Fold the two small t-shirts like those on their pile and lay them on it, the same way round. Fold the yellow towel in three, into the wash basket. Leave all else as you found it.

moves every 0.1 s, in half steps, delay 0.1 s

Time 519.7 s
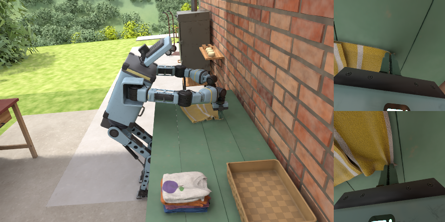C527 R579736660502600500600498501003e512670621 L575737726501600500600499501004e512671771

R530482498500502484500 L526482502502502486500
R530484498500500484500 L528482502502502484500
R528486498498500484500 L528486502502500484500
R528486498498500484500 L530488502500500484500
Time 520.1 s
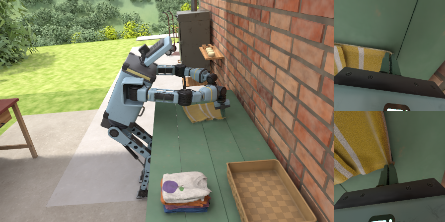C527 R585732660513599500599487500003e512668621 L581733726512599501599488500004e512669771

R528488498500500484500 L532488502500500484500
R528488498500500484500 L534488502500500484500
R528488498500500484500 L532490502502500484500
R528488500500500484500 L532488502502500482500
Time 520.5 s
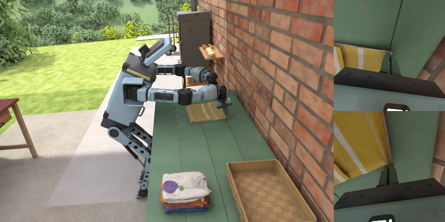C527 R591730660524597499597476500003e512667620 L587731726523597500597477500004e512668771

R528488500500500484500 L532488502500500482500
R528488500500498484500 L532486502500500484500
R528488498500498486500 L532486502500500484500
R526488498500500486500 L530486502502500484500
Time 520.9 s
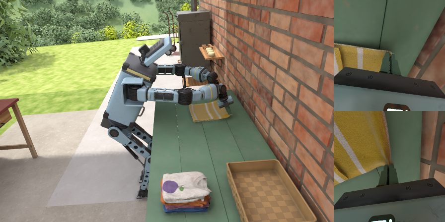C527 R597727660535594500594465501003e512667620 L594728727534594501594466500003e513667771

R520488498498500488500 L524488502502500486500
R514492498498500492500 L518492502500498490500
R508496500 L510496502
L504500504500500498500
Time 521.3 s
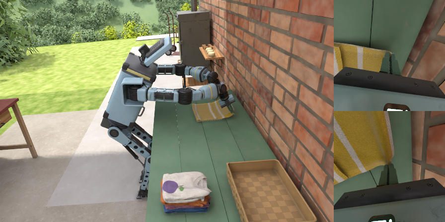C527 R602724660543590500590457501002e512666620 L599725726543590501590457500003e513667770

hold
R500500498
hold
hold
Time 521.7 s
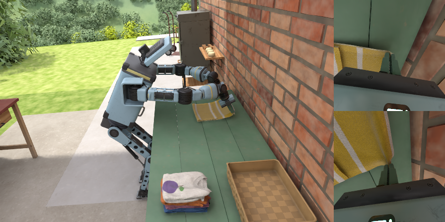C527 R602724660543590500590457501002e513666621 L600725727543590500590457500003e513667770

hold
hold
R494494500 L496492498e500488504
R490484502502500498500 L488484496
R482474502 L480474496
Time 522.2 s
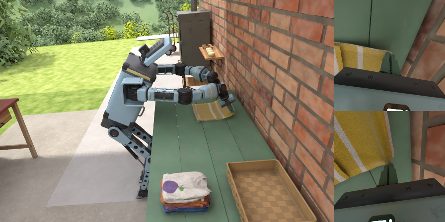C527 R601723660543590500590457501002e512666620 L599724726544590501590456500003e513666770

R476470504 L474472494500498498500
R472468504 L472468496
R472470502 L468470498500500502500
R470472500500502502500 L468470498
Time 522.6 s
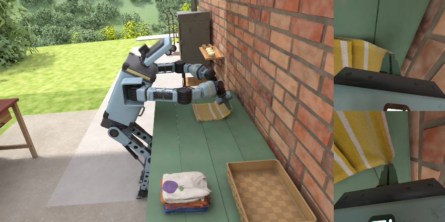C527 R596717661544590500590456501002e511662614 L593718726544590501590456501003e512663776

R468474502 L466474498500500502500
R466478502502500502500 L462480498
R462482500 L460482498
R460486500 L460484498e494484524
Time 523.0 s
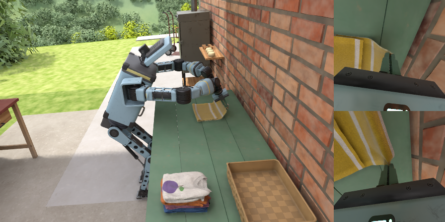C527 R590712661543590500590457500002e510659608 L587713725543590501590457501003e511660782

R458488500 L460486500
R458488500 L458490500
R456490500 L456492500
R456494500 L456492500
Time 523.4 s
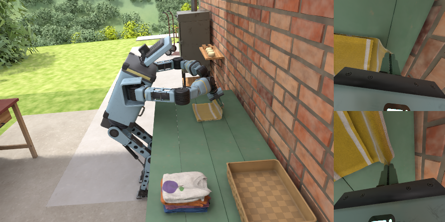C527 R580709661543590501590457500002e507657601 L576710725543590501590457501003e509657788

R458498500 L458496500
R458502500500500498500 L458502500500500498500
R458508502 L458508498
R456514500500500498500 L458514500500500496500
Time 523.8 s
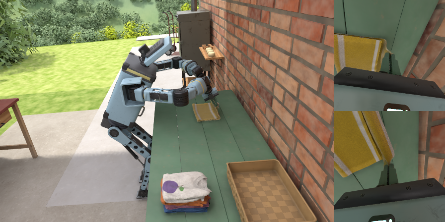C527 R570709661544590501590456500002e505657596 L567710725543590501590457501003e507657793

R456516500500500496500 L458516500500500496500e492502518
R458520500500500496500 L458520500500500496500e492502518
R460522500500500496500e490504484 L460520500500500496500
R464522500500500496500 L464524500500500496500
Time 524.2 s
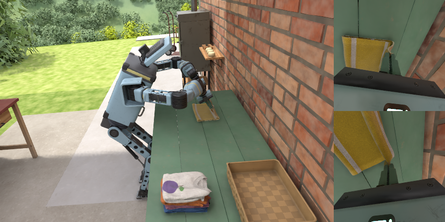C527 R562712661546589501589454500002e502659591 L559713725546589501589454501003e505658797

R468522500500500496500 L468524500500500496500
R470528498500500496500 L470528500500500494500
R472528500500500494500 L472528500500500494500
R472532500500500494500 L472532500500500494500
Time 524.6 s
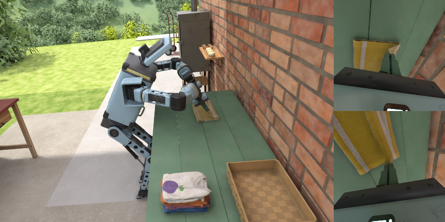C527 R554718660549587501587451500002e500661588 L551719725549587500587451501003e504660799

R474536500500500494500 L474536502502500494500
R476538500500500494500 L478538502502500492500
R478540500500500494500 L480538500500500492500
R484534500500500494500 L484534500
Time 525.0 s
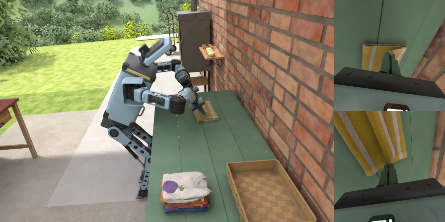C527 R548725660553585501585447500002e499665587 L545726725553585501585447500003e503665800

R490524500 L488526500500500496500
R494514500
L498504500
hold
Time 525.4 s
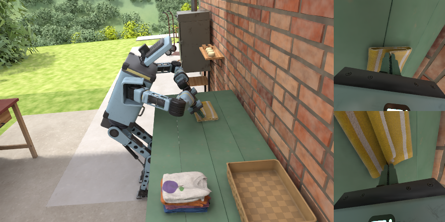C527 R546730660554584501584446499002e498669586 L543731725555584501584445500003e503669800

hold
hold
hold
L502500500
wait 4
R494498498498498498500 L494500500
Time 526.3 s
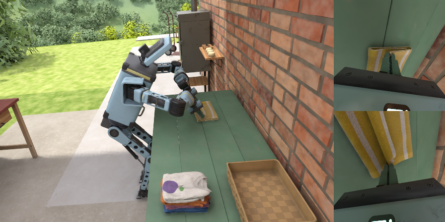C527 R546730660554584501584446500002e498669586 L543731725555584501584445500003e503669800

R488498498498498500510 L488498502498500502510
R488496498498500506507 L486498502498500508506
R492496500500500514515e504484500 L490498500500500514511
R496496500500500520500 L496496498500500520500e506484496
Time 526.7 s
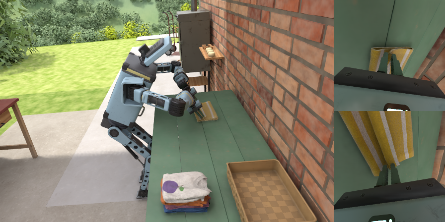C527 R544729660553585500585447501008e498669586 L541731726552585500585448501009e502669801

R498498500500500522510 L498496498500500522516
R498496500500500524500 L498496500498500524500
R498498500500500524507 L496498500498500524508
R500498500500500524500 L500498502500500524500
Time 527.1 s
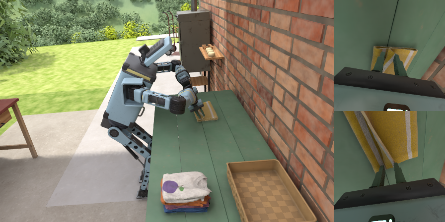C527 R544729660539592500592461501025e499666587 L540730725538592500592462501025e503666800

R500500500500500524506 L500500500500500524505
R498500500500500524500 L498500500500500524500
R496498500500500524500 L494498500500500524500
R488500502500500524500 L488500498500500524500
